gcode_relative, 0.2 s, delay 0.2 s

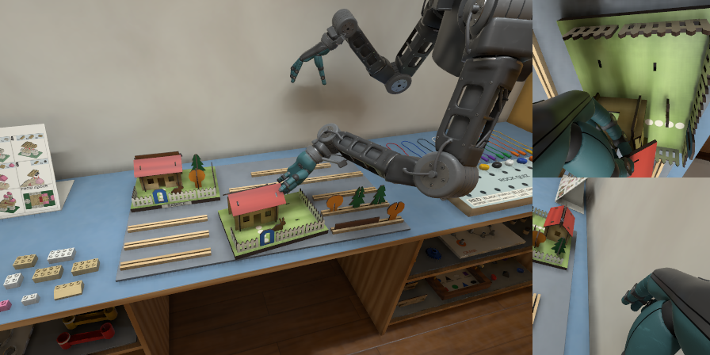R 458 -160 356, 0 0 -100, 100 0 0, 96, tips 15 -12 123, 21 106 124, 4 106 125, -13 107 122. L 461 261 147, 52 84 -15, -36 37 85, 0, tips 17 -41 123, 22 -55 122, 4 -54 120, -10 -40 67. Base. Camera 310 996 705, 21 -80 -57, -96 -26 0

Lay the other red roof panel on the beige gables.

T2 G91 G1 X-0.2 Y0.5 Z-0.2 A0.0 B0.0 C0.0 S0.4
